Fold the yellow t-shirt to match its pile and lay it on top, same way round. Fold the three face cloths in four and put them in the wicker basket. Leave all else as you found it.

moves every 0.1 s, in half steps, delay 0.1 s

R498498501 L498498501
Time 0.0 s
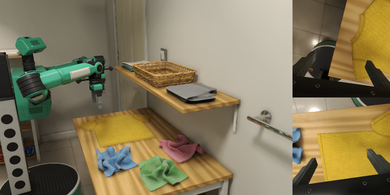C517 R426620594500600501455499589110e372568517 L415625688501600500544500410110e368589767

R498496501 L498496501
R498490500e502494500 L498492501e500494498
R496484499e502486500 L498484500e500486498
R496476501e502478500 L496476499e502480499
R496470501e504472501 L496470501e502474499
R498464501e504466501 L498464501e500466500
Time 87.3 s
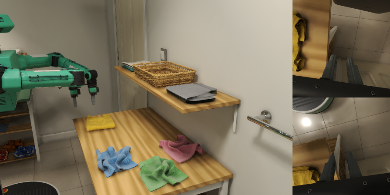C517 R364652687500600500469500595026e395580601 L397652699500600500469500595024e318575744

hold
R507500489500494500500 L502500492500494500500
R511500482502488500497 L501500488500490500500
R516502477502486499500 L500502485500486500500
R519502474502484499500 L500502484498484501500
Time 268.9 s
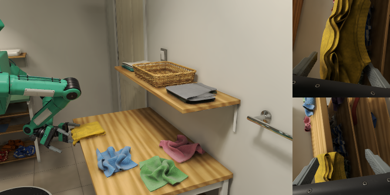C517 R375674585589544488454587482102e395589576 L390674619599508494492600497102e311631703

L494490499
L493482496500500500494
L487480493500502500500
L483484494500506500490
L479486493498510500500
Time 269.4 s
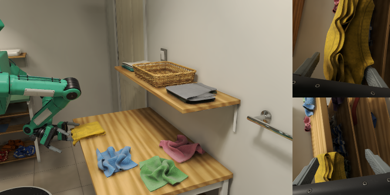C517 R375674585589544488454587482102e395589576 L388671618599508493491600497092e311631704

L479486493498514501490
L483486496497516505500
L488486499494520509493e500462533
L494486500491520510500e501456535
L498488501491520512493
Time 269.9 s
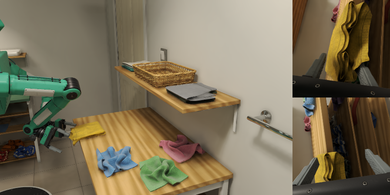C517 R375674585589544488454587482102e395589576 L384668618597511480487599495065e309625711

L497490503491520512500
L497490503491518512494
L500490502491518512500
L500492502491516512500
L500494502494510507500
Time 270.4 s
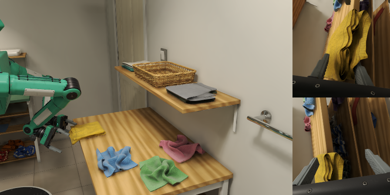C517 R375674585589544488454587482102e395589576 L383666619591519462475596490052e307615719

hold
L499498498500502500500
hold
hold
hold
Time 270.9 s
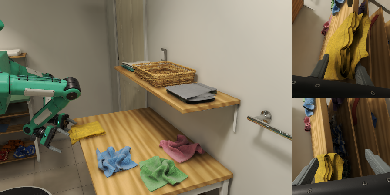C517 R375674585589544488454587482102e395589576 L383665619588521457471595489052e306612721

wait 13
R519500507506492501500e516496475
R539502518509482504503e530488454
R549502520511478507500e535482443
R549502520511478507500e533480440
R547502518509482504500e531482442
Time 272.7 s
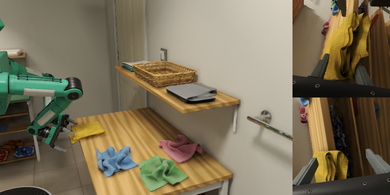C517 R383675589588547501454587482105e400587568 L383665619588521457471595489052e306612720

R548500516508484502500e528480447
R548500516508486502500e522482452
R550500515507488504500e521482448 L500498498
R550500513505490503500e520486445
R547498512504492501500e516490451
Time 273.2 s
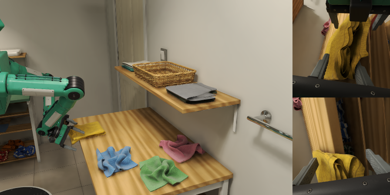C517 R396676593585549516453587482105e406583554 L383665619588521457471595489052e306612720

R529498507e508500469
hold
hold
hold
hold
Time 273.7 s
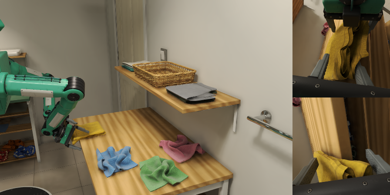C517 R402676595585549519454587482105e408582547 L383665619588521457471595489052e307612720

R493490496500502500492e502502490
R487484495498504500483e502510484
R484482492497508497500e501516486
R484482492497510495489e498522493
R484482492496512493500
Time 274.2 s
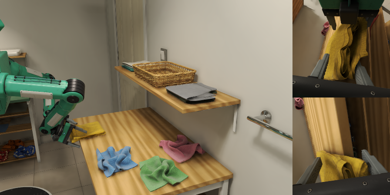C517 R399673594586549514454587482079e409584545 L383665619588521457471595489052e307612720

R485482494494516492488
R487482495492520492500
R487480493492520492487
R489480493492520492500e491506529
R493482494491520494500e488476557
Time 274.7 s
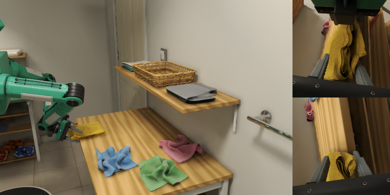C517 R396668592590543497457589483052e407589548 L383665619588521457471595489052e307612720

R497488497495514497500e490472549
Re497482522
hold
hold
hold
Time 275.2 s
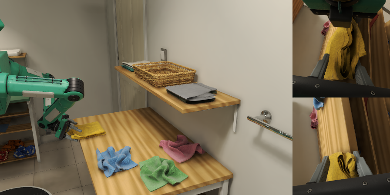C517 R395666592590541489458589483052e405585556 L383665619588521457471595489052e307612720

hold
R497502497500500500491 L498502500500500502491
R497504497500500500482 L499506498499500506482
R495506497 L499506498499500506500
R495506497500500498492 L499504498499500506490
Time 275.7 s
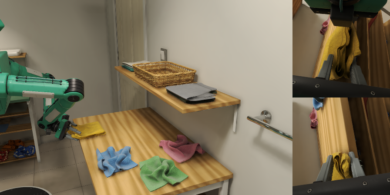C517 R395667592590541489457589483034e405586556 L383666619587523457469594488034e307612720

R495506497 L497506497499500506490e508494500
R495506497500500500492 L497506497497500505494
R497504497 L497504497497500505500
R497504497500500500494 L499504498499500504493
R497504497 L499504498499500504500
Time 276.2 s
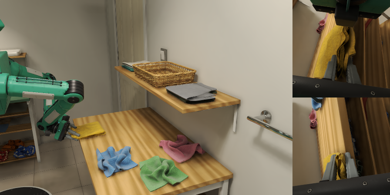C517 R394669591591541488458589483012e404588557 L383668619586527457464592486013e307611720

R497504497 L497504497499500504500
hold
hold
R499498498500500500494 L500498500500500500494
R499498498500500500494 L500498500500500500494
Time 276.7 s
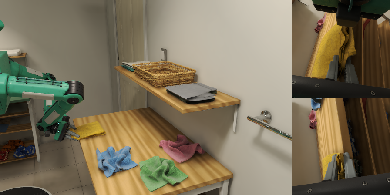C517 R394669591591540488458589483009e404589557 L383669619586528456463592485009e308611720

hold
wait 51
R500484500498500508500 L500484498497500512500
R500468500494500515500 L502468499493500521500
R502460500493500519500 L504460499490500524500
R504458499493500519500 L504458501490500524500e523438514
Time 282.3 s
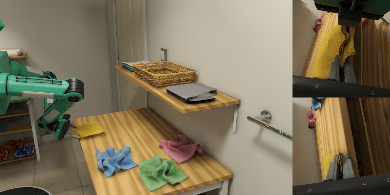C517 R394666591589545488454587482008e406585555 L383665619583533456456588483008e309607722

R506458501493500521500 L506458501490500524500
R508458502492500523500 L510458502492500525500
R512458503490500524500e513442466 L512458503492500525500
R514458503490500524500e510444467 L514456503490500524500
R515458506490502524500 L514458503490500524500
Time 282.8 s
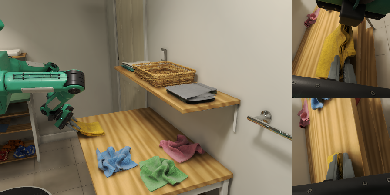C517 R396655592578561484437574475008e409571547 L385655620574547452438574476008e315590725

R515458506492502525500 L516458504490500524500
R517458506492500525500 L517456504490500524500
R519456507492498523500 L519456507490500524500
R521456507490498522500 L523456508490498524500
R521458507490498524500 L525458508492498525500
